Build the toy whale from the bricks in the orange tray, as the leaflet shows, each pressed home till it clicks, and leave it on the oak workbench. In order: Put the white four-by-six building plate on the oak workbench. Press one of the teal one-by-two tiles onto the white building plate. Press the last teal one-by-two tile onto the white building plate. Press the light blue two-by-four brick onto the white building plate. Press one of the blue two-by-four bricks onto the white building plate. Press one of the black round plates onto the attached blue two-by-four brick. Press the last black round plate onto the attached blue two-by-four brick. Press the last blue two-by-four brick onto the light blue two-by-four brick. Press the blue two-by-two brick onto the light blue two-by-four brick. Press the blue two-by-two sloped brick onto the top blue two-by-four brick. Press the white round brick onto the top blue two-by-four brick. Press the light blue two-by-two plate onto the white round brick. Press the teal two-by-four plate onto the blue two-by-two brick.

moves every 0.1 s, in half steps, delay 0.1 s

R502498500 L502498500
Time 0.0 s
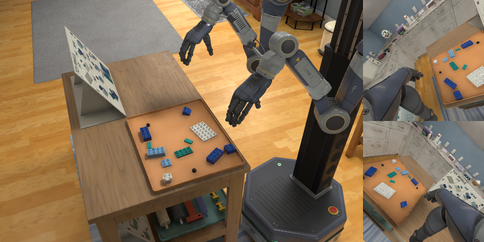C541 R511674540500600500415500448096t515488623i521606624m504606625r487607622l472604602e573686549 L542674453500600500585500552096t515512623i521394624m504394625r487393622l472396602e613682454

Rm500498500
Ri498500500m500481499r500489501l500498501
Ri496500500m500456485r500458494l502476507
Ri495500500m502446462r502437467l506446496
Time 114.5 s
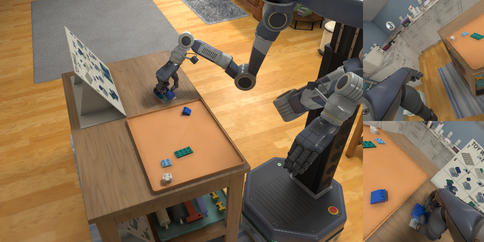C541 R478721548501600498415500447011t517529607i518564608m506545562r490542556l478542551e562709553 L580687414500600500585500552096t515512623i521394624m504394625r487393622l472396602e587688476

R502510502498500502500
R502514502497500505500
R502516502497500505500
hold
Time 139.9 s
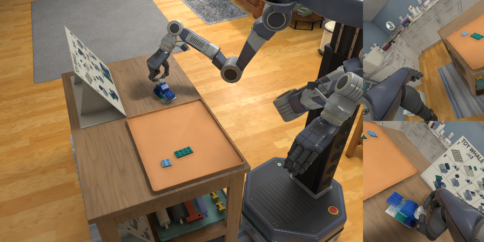C541 R468715563500600501418501443008t518531607i518562608m507545563r490543556l478541551e549702559 L580687414500600500585500552096t515512623i521394624m504394625r487393622l472396602e587688476

R502504500
hold
R502500500
hold
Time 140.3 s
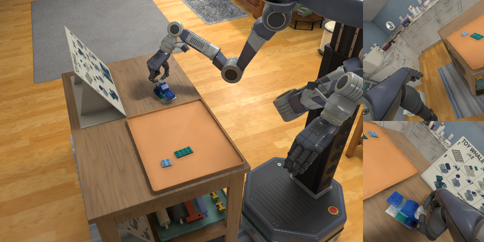C541 R468716563500600500418500442008t518531607i518562608m507545563r490543556l478541551e549702559 L580687414500600500585500552096t515512623i521394624m504394625r487393622l472396602e587688476

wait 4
R504504499498500502500
R504510499499500504500t500504498i501495497
R504518499499500504500t500503499m500500501l501500501
R502522500498500502500
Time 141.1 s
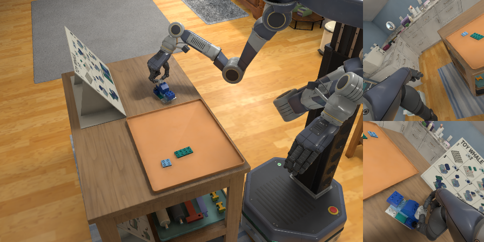C541 R468716563497600500418498442008t518531606i518563608m507545563r490543556l478541551e550703559 L580687414500600500585500552096t515512623i521394624m504394625r487393622l472396602e587688476

R502522500t500504499i501494498
R502520500t500505499i501493498m500500499
R502520500496500501500t500505499l500500499
R502520500496500503500t500506498
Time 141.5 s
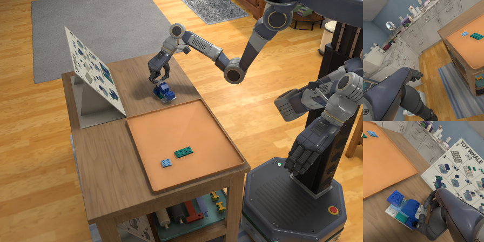C541 R468717563496600499418496442008t518531606i518563607m507545563r490543556l479541551e552704558 L580687414500600500585500552096t515512623i521394624m504394625r487393622l472396602e587688476

R502512500
R502504500501500496500
R502500500505500491500
R502496500505500491500
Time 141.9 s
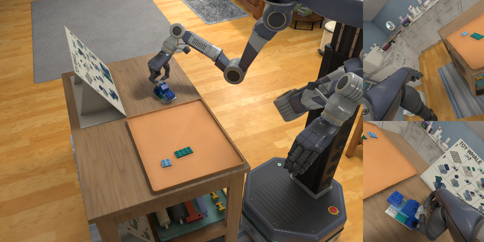C541 R468717563496600498418496442008t518531606i518563608m507545563r490543556l478541551e552704558 L580687414500600500585500552096t515512623i521394624m504394625r487393622l472396602e587688476

hold
Rt500504498i501495498
Rt499502499i500497499m500500501l500500501
Rm500500502r500499502l501500502
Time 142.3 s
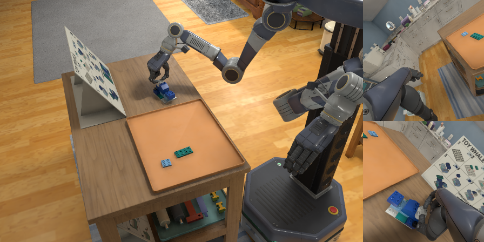C541 R468717563499600500418499442008t518531607i518562608m507545563r490543556l478541551e550703559 L580687414500600500585500552096t515512623i521394624m504394625r487393622l472396602e587688476

Rt500503498m500499503l501499502
Rt500501499i500498499m500500501r500500501l500500501
Rt501500500i501500500m500500498r500501499l499500499
Rt500498500i500501500
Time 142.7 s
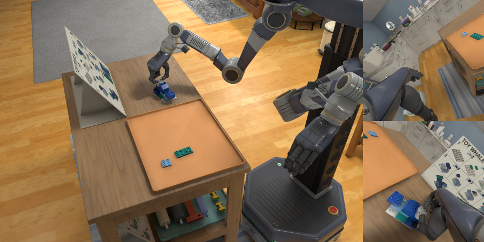C541 R468717563499600500418499442008t518531607i518562608m507544565r490542558l478541552e550703559 L580687414500600500585500552096t515512623i521394624m504394625r487393622l472396602e587688476

Rt500497501i500503500r500500498
Rt499498500r500500499
Rm500499504r500499502l501500501
Ri500501500m500499505r500500503l501500502
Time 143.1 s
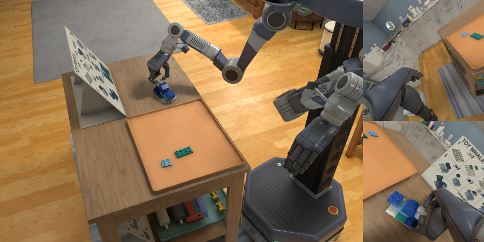C541 R468717563499600500418499442011t518528607i518565608m507544563r490543556l477541551e550703559 L580687414500600500585500552096t515512623i521394624m504394625r487393622l472396602e587688476

Rm500500506r500499503l501499503
Rm500500506r500497504l501497504
Rm500500505r500497504
Rm500500504r500499503l501499503
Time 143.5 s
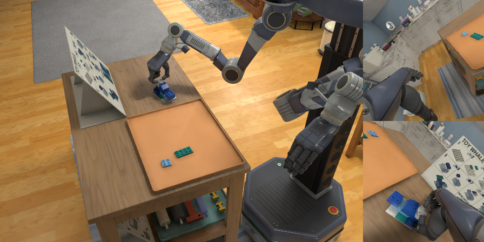C541 R468717563499600500418500442011t517528607i518565608m507543571r490540561l479539555e550703559 L580687414500600500585500552096t515512623i521394624m504394625r487393622l472396602e587688476

R502494500r500500502
R502484498r500500502
R503480483r500500502l500500501
R506488450502504500500l500500501
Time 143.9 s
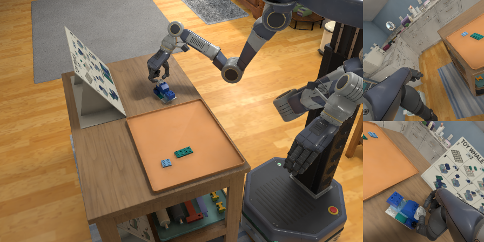C541 R468715563499600500418499442012t517528607i518566608m507544574r490539564l479538558e550703559 L580687414500600500585500552096t515512623i521394624m504394625r487393622l472396602e587688476

R508498422500506500500r500501501l500500501
R510502407500508500500
R511504401500508500500r500500501l500501501
R511504399500510500500
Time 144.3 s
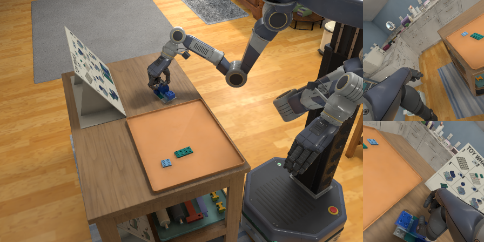C541 R469715546500600501416500446012t517528607i518566608m507544574r490540565l479538559e553705554 L580687414500600500585500552096t515512623i521394624m504394625r487393622l472396602e587688476

R509502399500510500500
R509502399500508500500
R511504399500508500500
R511504401498508500500
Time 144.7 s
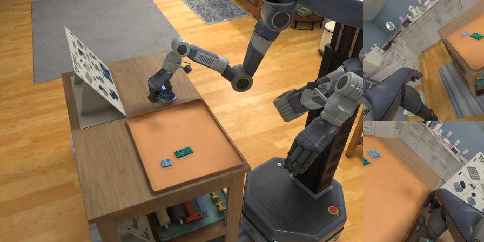C541 R471716526500600501412500452012t517528607i518566608m507544574r490540566l479539559e556706548 L580687414500600500585500552096t515512623i521394624m504394625r487393622l472396602e587688476

R511502401498508502500
R509502399500510502500e491494481
R509502399500510500500
R511502401500508500500
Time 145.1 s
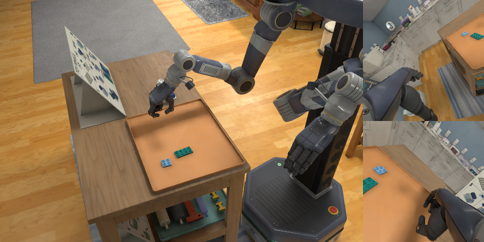C541 R473717502500600501409500459012t517528607i518566608m507544574r490540566l479539559e556706543 L580687414500600500585500552096t515512623i521394624m504394625r487393622l472396602e587688476

R511502401500508500500
R509502399498508500500
R509504399498508500500
R511504401500510500500
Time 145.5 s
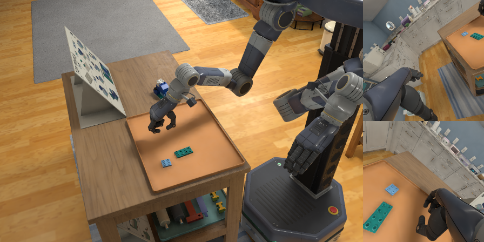C541 R474718479500600500407500464012t517528607i518566608m507544574r490540566l479539559e552703536 L580687414500600500585500552096t515512623i521394624m504394625r487393622l472396602e587688476

R511504403500510502500
R510508405498508502500
R508516422498506500500
R506526450500504500500
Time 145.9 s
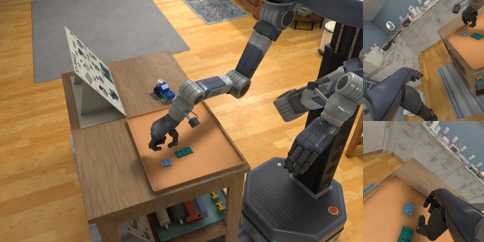C541 R476719461500600500405500470012t517528607i518566608m507544574r490540566l479539559e547697525 L580687414500600500585500552096t515512623i521394624m504394625r487393622l472396602e587688476

R505524477
R501512494
hold
hold
